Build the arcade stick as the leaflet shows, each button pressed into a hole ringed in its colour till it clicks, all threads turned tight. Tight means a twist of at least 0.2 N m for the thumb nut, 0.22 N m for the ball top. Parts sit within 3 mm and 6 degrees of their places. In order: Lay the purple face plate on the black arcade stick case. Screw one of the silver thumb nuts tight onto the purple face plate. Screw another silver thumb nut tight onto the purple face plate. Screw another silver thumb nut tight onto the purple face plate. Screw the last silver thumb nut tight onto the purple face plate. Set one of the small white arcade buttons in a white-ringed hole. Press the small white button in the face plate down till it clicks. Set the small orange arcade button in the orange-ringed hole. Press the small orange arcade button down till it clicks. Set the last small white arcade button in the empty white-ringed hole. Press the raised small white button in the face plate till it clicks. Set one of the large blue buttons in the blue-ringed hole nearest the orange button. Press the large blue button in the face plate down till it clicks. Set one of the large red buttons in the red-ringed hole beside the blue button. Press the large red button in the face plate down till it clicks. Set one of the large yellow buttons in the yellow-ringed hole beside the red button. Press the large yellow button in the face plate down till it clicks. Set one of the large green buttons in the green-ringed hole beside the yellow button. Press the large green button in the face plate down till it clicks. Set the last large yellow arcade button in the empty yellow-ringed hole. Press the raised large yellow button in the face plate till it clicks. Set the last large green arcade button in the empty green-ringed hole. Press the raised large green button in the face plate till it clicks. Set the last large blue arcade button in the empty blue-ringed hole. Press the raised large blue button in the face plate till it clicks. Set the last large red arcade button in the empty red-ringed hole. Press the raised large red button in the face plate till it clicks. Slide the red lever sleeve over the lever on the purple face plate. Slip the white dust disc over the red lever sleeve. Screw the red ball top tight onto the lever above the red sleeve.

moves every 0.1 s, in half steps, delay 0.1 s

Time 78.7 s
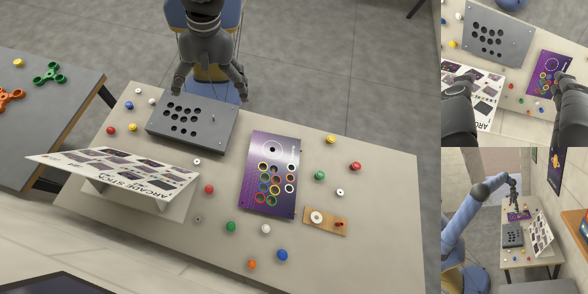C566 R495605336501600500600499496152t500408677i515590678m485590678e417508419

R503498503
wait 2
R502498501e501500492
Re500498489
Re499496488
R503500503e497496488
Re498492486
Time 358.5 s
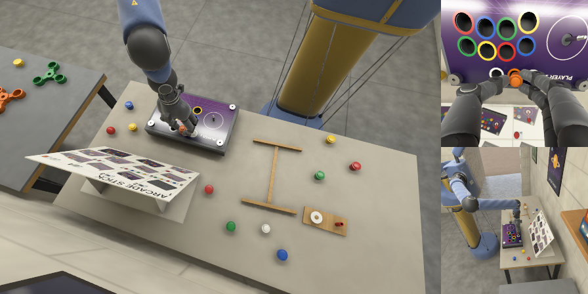C566 R463668343500600500595500468017t500479676i515520678m485519678e442536439

hold
Rt500505498
R504498502
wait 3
R503498503
hold
R501498503
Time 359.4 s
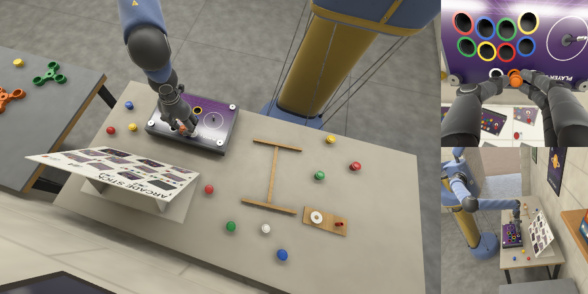C566 R463668343500600500595500468017t500479676i515520678m485519678e442536439

hold
R501496498
hold
hold
R504498500
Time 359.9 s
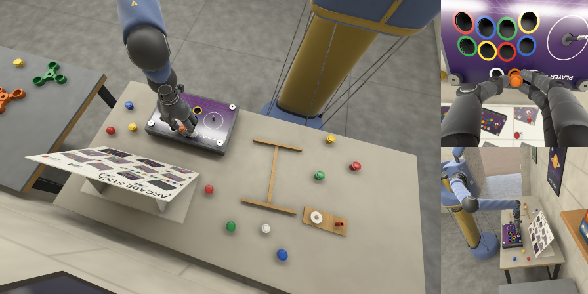C566 R463668343500600500595500468017t500479676i515520678m485519678e442536439

R505498502
hold
hold
hold
R502498501
R502500501
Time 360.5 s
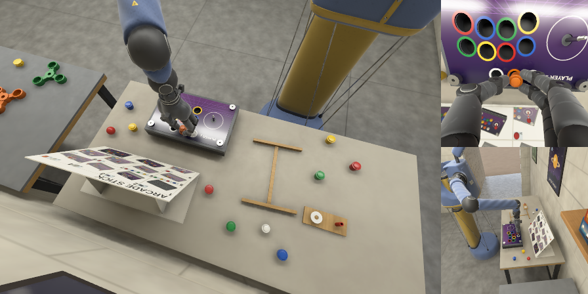C566 R463668343500600500595500468017t500479676i515520678m485519678e442536439

R502504501
R504504502
R504504502
R502496501i500495499
Rt500506498
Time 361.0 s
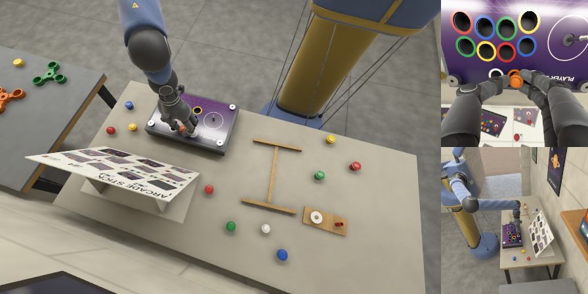C566 R463669343500600500595500468016t500480676i515519677m485518678e442537439

R504496502m500498499
hold
hold
hold
Rt500504499
Rt500502500i500498500m500499500
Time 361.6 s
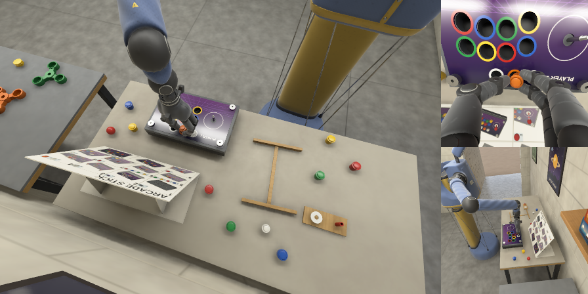C566 R463669343500600500595500468016t500480675i515519678m485518678e442536439

Rt500499500i500501500m500501500
Rt500498500i500502500m500502500
Rt500497500i500503500m500504500
Ri500503500
Rm500504500
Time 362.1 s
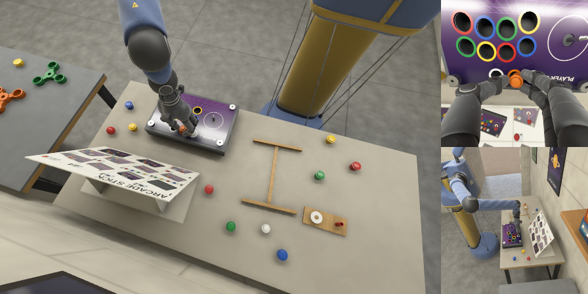C566 R463669343500600500595500468022t500477676i515522678m485521678e442537439

Rt500499500i500502500
Rt500498500
R504492502
R504484500
R515482496499500497500
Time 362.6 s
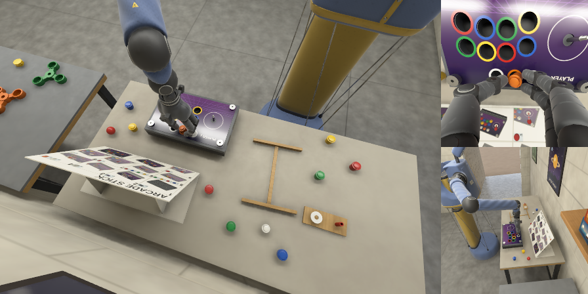C566 R463669343500600500595500468027t500475676i515524678m485524678e442536439

R529486493499500493500
R532494492497500488500
R527502493496500485500t500501500
R517508497496500485500
R512512499495498487500t500504500
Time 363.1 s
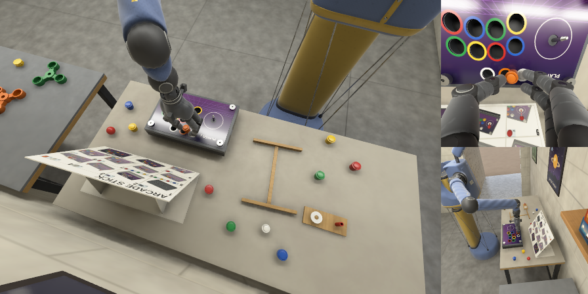C566 R468667341508600497594491468029t500472677i515524678m485524678e441538441

R502508501
R502504501497500497500
hold
hold
hold
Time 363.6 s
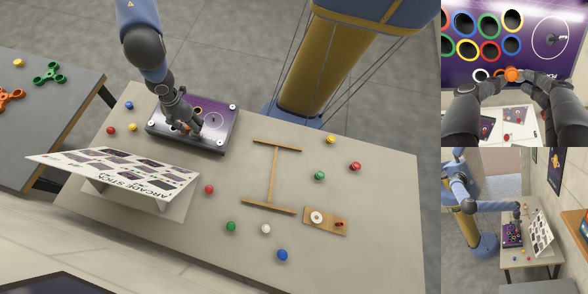C566 R469669341513599495594486469027t500474677i515524678m485524678e441539443

R502494501
R502492501
R504494502
R504500502
R504504502
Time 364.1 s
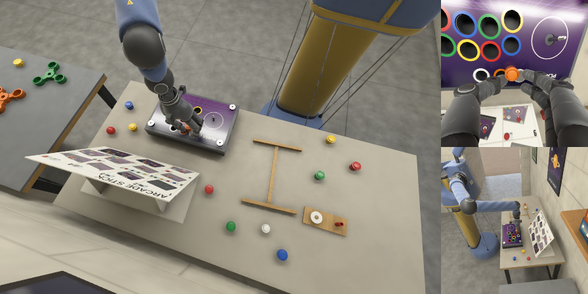C566 R469669341513599495594486469027t500474677i515524678m485524678e441539443

R502504501
hold
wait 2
R504494502
R504492502
R502494501
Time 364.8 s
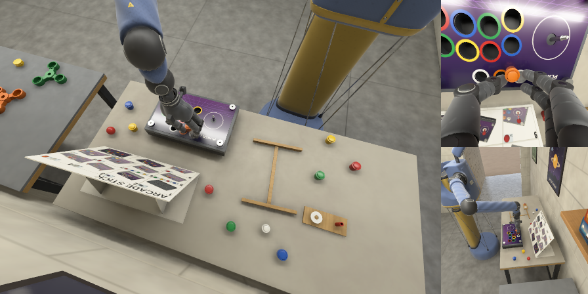C566 R469670341513599495594486469027t500474677i515524678m485524678e441539443

R502498501
R502502501
R504504502
hold
hold
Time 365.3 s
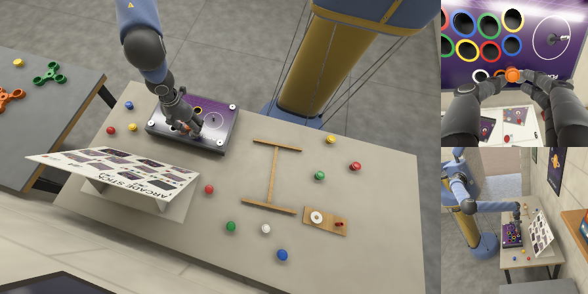C566 R469670341513599495594486469027t500474677i515524678m485524678e441540443

hold
R502494501501500503500t500496500i500504500m500504500
R502490501
R502486501503500508500m500503500
R502486505505500513500i500501500e502486481
R504488511504500515500
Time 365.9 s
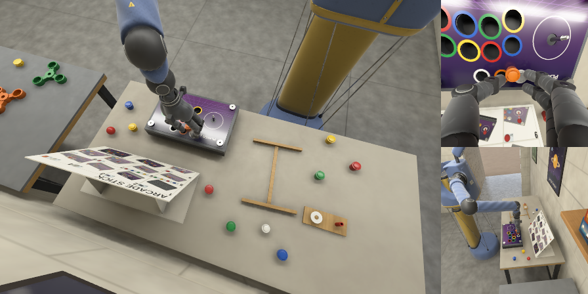C566 R469669341511599496594489469034t500471677i515527678m485527678e441539442

R504490515504500515500
R503492517504500511500
R502494514504500506500
R501498512
R501498507
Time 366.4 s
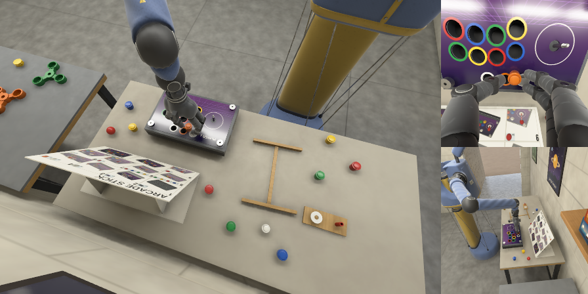C566 R469668345500600500595500469034t500471677i515528678m485528678e442536440

hold
hold
R504496502
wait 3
Rt500509500i500492500m500492500
Rt500502500i500499500m500499500
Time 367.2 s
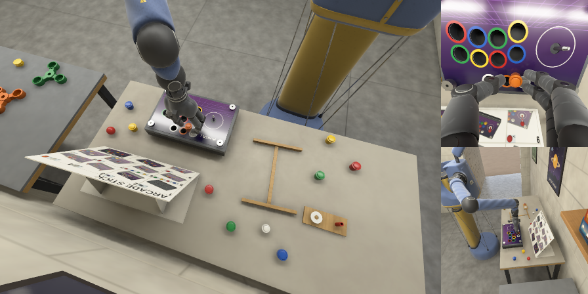C566 R468668345500600500595500469034t500471677i515527678m485527678e442536440

Rt500505498i500496499m500497499
Rt500505500i500495500m500495500
Rt500504500i500496500m500496500
Rt500503501i500496501m500496501
Rt500501500i500499500m500499500
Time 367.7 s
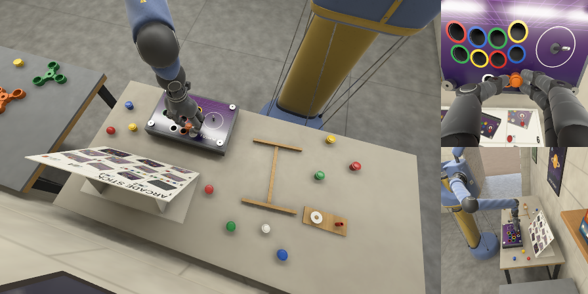C566 R468668345500600500595500469020t500478677i515521678m485521678e442536440

Rt500503499i500498499m500498499
Rt500507497i500496498m500496498
Rt500508497i500495498m500495498
R502492501
R502480501i500495499m500494499
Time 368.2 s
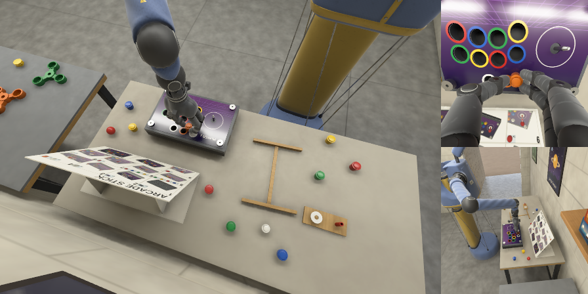C566 R468668345500600500595500469018t500480676i515520678m485521678e442536440

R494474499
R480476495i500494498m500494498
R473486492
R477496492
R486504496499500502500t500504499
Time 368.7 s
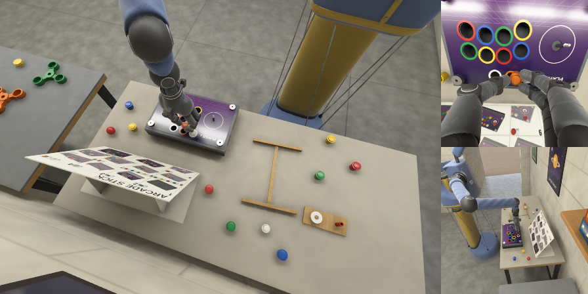C566 R464664344500600500595500469008t500485674i515516676m485516676e442535441

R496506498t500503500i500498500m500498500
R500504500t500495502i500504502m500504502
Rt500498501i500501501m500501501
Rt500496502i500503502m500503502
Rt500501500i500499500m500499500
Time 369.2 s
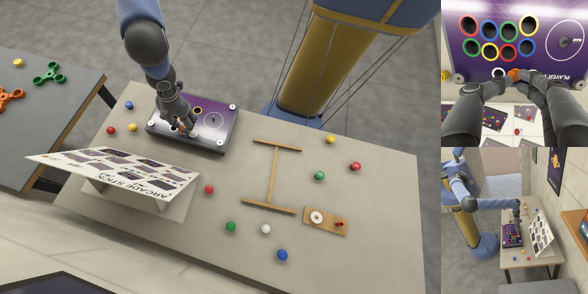C566 R462665344500600500595500469011t500483676i515517678m485517678e442536441

R502494501t500499500i500502500m500501500
R502490501t500493500i500507500m500506500
R504484502t500487501i500512501m500512501
R504480502t500487501i500511501m500511501
R502478501i500507500m500507500
R502480501
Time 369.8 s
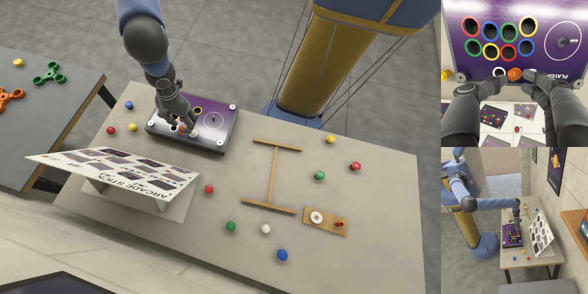C566 R462662344500600500595500469034t500471677i515528679m485528679e441535442

R504484502t500499500
R504486502
hold
hold
hold
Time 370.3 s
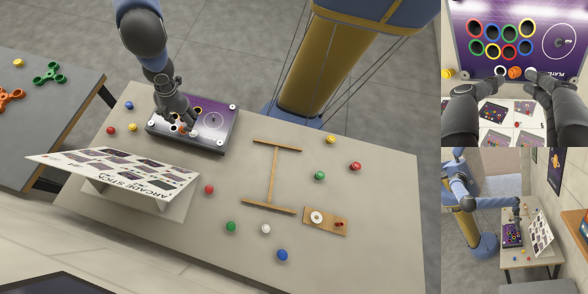C566 R462660344500600500595500469038t500469677i515530678m485529678e441534442

R498502504498502495500t500501500
R495508506497504488500t500507498i500495499m500495499
R494516508496506485500t500504500i500497500m500497500
R495520506493506486500t500507498i500494499m500494499
R498524504494504489500t500516495i500487497m500487497
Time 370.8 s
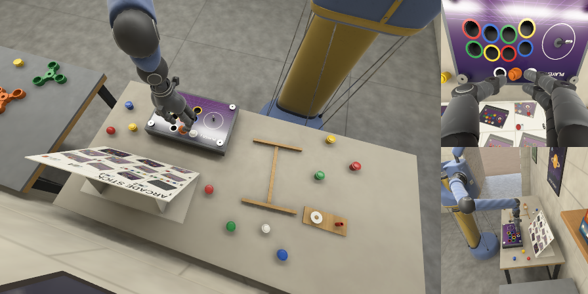C566 R461663345508600498594492466030t500474676i515526678m485526678e441537447

R500524504497504492500t500502500i500498500m500498500
R502518501498502495500t500493502i500504501m500504501
R502514501t500490503
R504508502
R504504502
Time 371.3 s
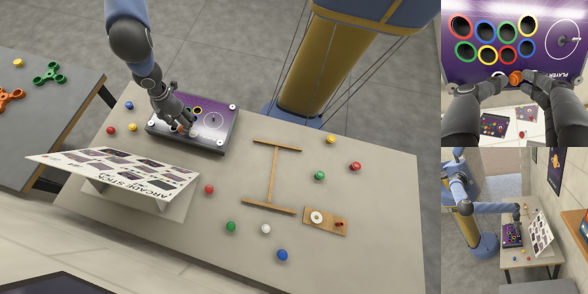C566 R461669345513599495592486464028t500474676i515525678m485525678e440540449

hold
hold
hold
R504496500
R507498499
hold
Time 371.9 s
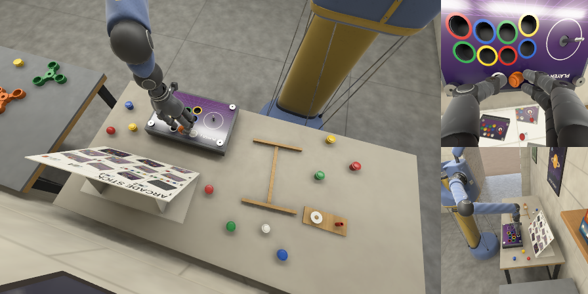C566 R461669345513599495592486464029t500473676i515525678m485525678e440540448

R506498501
R506496501
R506494501
R506492501e500494496
R504492500
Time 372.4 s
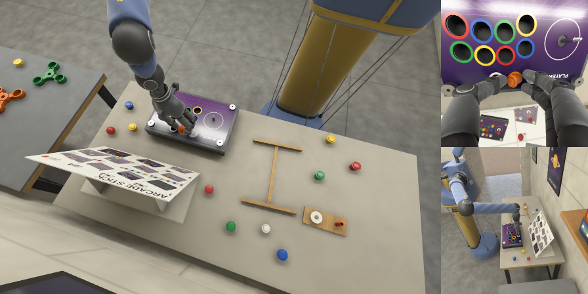C566 R462669345513599495592486464030t500473676i515525678m485525678e441540448

R504490500
R506492501
R506490501
R507492499
R507492499
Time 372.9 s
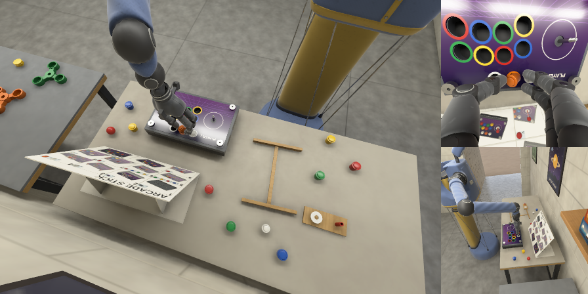C566 R463668344513599495592486464030t500473676i515525678m485525678e441539448

hold
hold
hold
hold
R504494500
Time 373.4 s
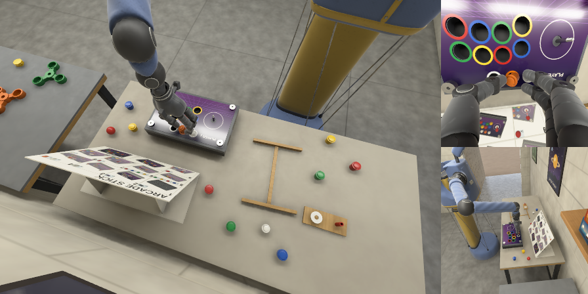C566 R463667344513599495592486464030t500473676i515526678m485525678e441539448

R504492500
R506492501t500500501
R506492501
R507492499
R507492499t500501500
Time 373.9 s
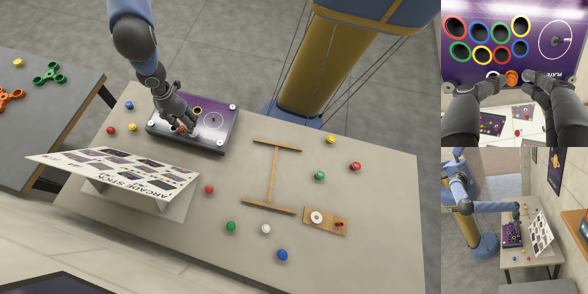C566 R464666344513599495592486464030t500472677i515526678m485525678e441538448

R507494499
R507494499
R507494499t500501499
R507494499
R506496501
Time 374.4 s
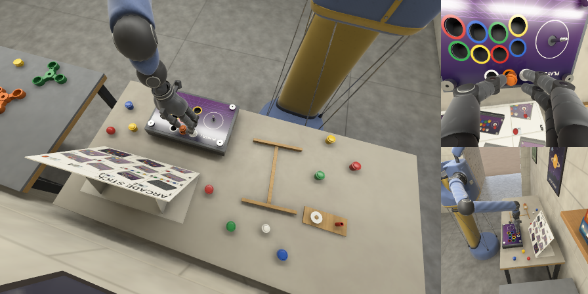C566 R465665343513599495592486464029t500473677i515526678m485525678e441538447

hold
Rt500499500
hold
hold
hold
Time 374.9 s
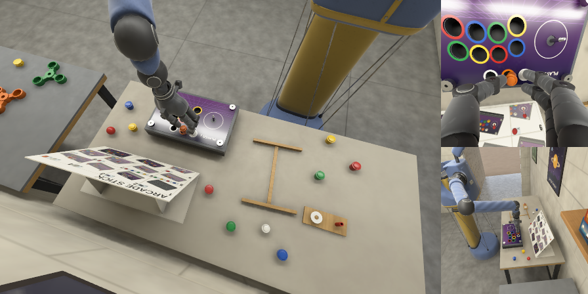C566 R465665343513599495592486464030t500473676i515526678m485525678e441538447

hold
R504496500
R506494501
hold
R504494500
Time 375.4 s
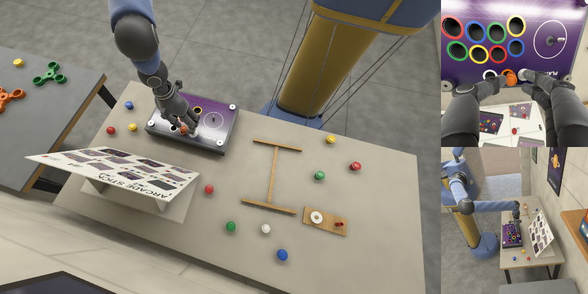C566 R466665343513599495592486464030t500473676i515526678m485525678e441538447

hold
R502494501
R499496502501500503500
R497498503502500505500
R497502501504500511500
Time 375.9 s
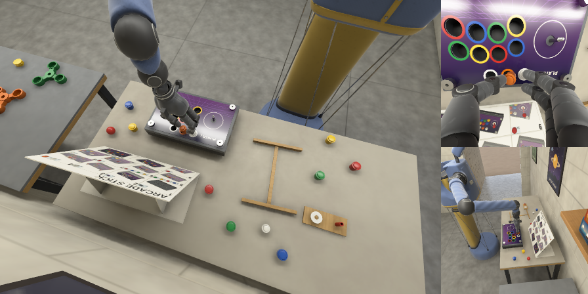C566 R465664343512599496593487464030t500473676i515526678m485525678e441538447

R498506499505500513500
R502510496504500515500
R503512497505500513500
R503508499502500510500
R503502499502500505500
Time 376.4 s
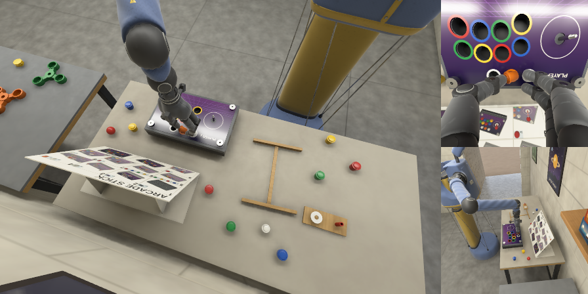C566 R464668343501600500593499464030t500473676i515526678m485525678e442538440

R502498501501500503500
hold
R504498502t500501500
hold
hold
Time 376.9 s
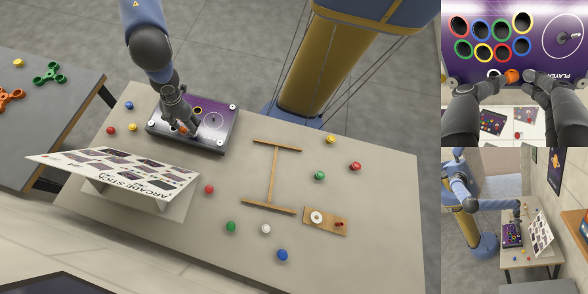C566 R464668343500600500593500464030t500473676i515526678m485525678e442538439

hold
R502496501
R502494501
R499492502499500497500
R498490504496500494500
R495488506496500489500
R492488507495500487500
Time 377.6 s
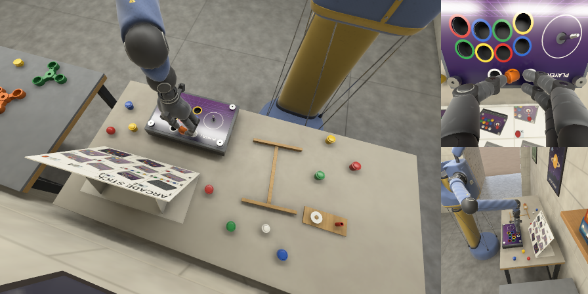C566 R463667343504600498593496464030t500473676i515526678m485525678e441538443

R490492509493500486500
R491494509495500487500
R496496505
Re501496503
R503496499
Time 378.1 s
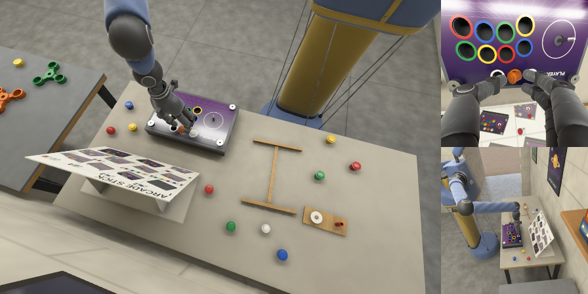C566 R461666344513599495592487464030t500473676i515526678m485525678e440539448

hold
hold
hold
hold
R500504504
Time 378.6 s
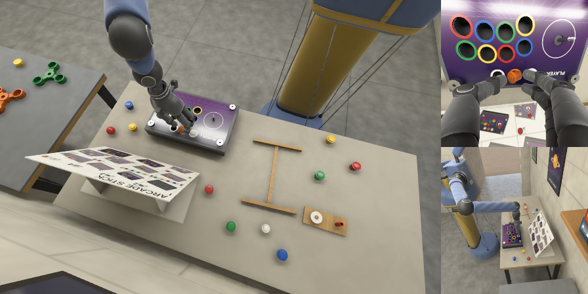C566 R461666344513599495592487464030t500473676i515526678m485525678e440538448

R499508506
R499510506
R501510503
R502510501
R504506500
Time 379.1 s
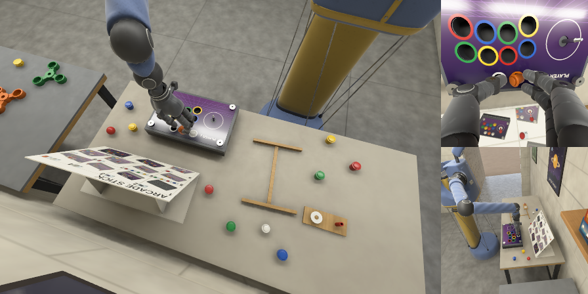C566 R461669345513599495592487464030t500473676i515526678m485525678e440540448

R507502499
hold
R506498501
R506496501
hold
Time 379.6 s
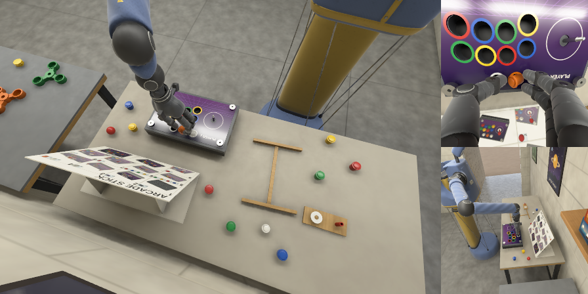C566 R462670345512599495592487464030t500473676i515526678m485525678e441540448

R504494500
R507492499
R509488500
R510486498
R510486498
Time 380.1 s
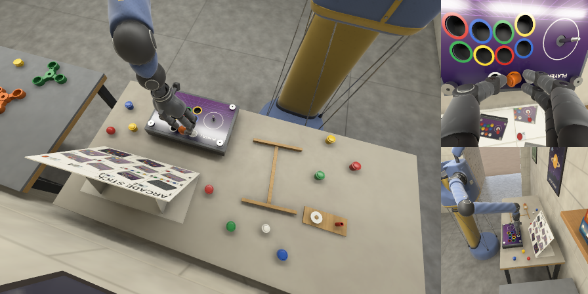C566 R463668344512599495592487464030t500473676i515526678m485525678e441540448

R511486496
R510486498e500494496
R511486496e497492497
R511488496e497496497
R512490499e501498494
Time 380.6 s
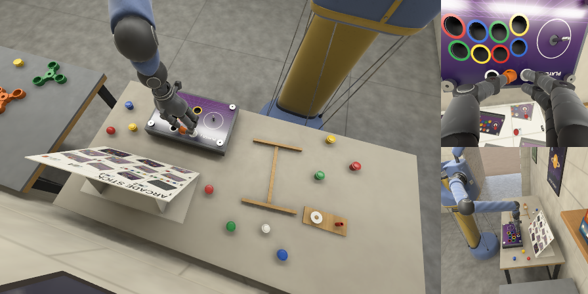C566 R465666343512599495592487464030t500473676i515526678m485525678e441538447

R509492500
R506494501
R504494500
R504496500
hold
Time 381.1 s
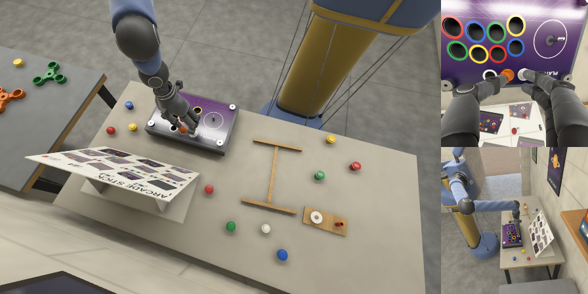C566 R466665343512599495592487464030t500473676i515526678m485525678e441538447

hold
Rt500499500
hold
hold
hold
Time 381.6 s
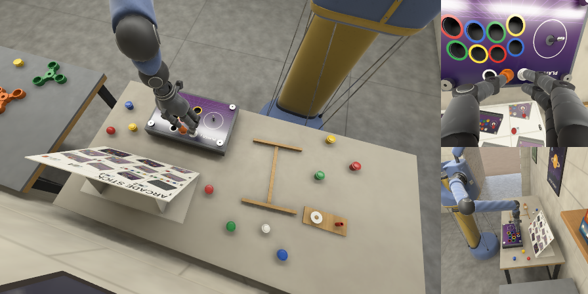C566 R466665343512599495592487464031t500472677i515526678m485525678e441538446

Rt500501500
Rt500497500i500504500m500504500
R502494501
R501490503
R499486502
R499486502498492499500
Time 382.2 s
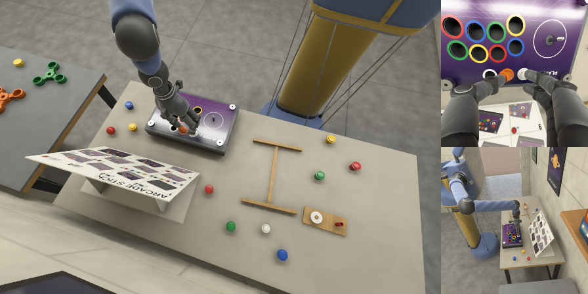C566 R466664343512599495592487464037t500469677i515529678m485529678e441537447

R501488503497476501500
R503488503496456505500
R504484502494438508500
R497484501492424507500e500482496
R489486504490414507500e501484503
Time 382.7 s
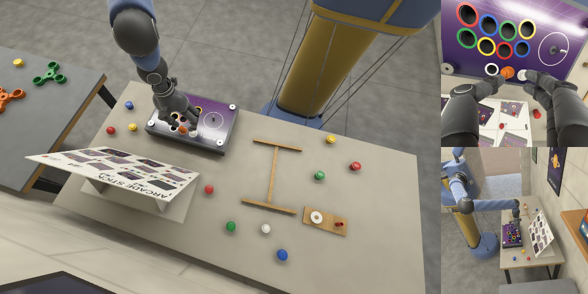C566 R465661343510599496599490500037t500469677i515529678m485529678e441535447

R486492507487408505500e500488511
R487496510486408502500e500494515
R489494506487412501500
R491502505487418499500
R492496503490430498500
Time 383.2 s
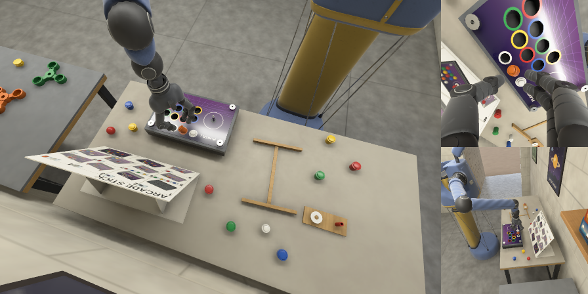C566 R462660345511599493574496568037t500469677i515529678m485529678e441532450

R495498502493444497500
R499498502495464498500
R501498503498484499500
hold
hold
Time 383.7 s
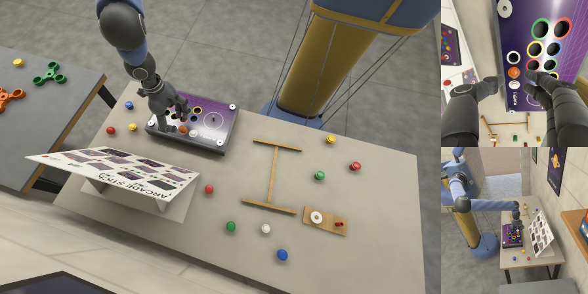C566 R460660345516598494538500592037t500469677i515529678m485529678e441532451

hold
hold
R506502496503500508500
R510510493504500515500
R510518491507500518500e506494452
R509524495507500518500e507496450
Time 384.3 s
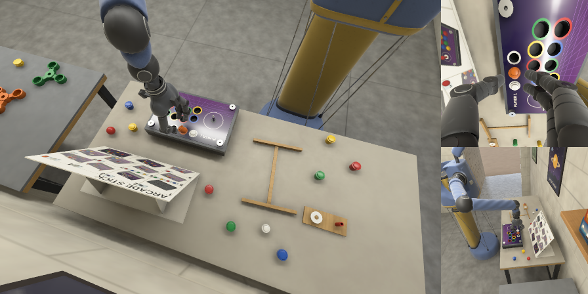C566 R461662344510599496539500592037t500469677i515529678m485529678e441531445

R508524497506500516500
R505524502504500511500
R504520502
R502512501501500503500e500520491
R502506501e499524497
